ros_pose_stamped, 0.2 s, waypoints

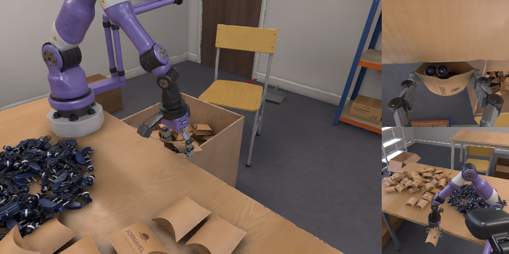R 285 135 738, 0 15 -99, -100 -1 0, 67. Camera 715 -288 1171, -58 63 -52, 73 68 1
pose: {position: {x: 0.2854, y: 0.1353, z: 0.7382}, orientation: {x: -0.710, y: 0.700, z: 0.053, w: 0.053}}
gripper: {position: 0.0667}

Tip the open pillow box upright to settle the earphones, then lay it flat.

pose: {position: {x: 0.2859, y: 0.1312, z: 0.7382}, orientation: {x: -0.705, y: 0.695, z: 0.102, w: 0.104}}
gripper: {position: 0.0631}
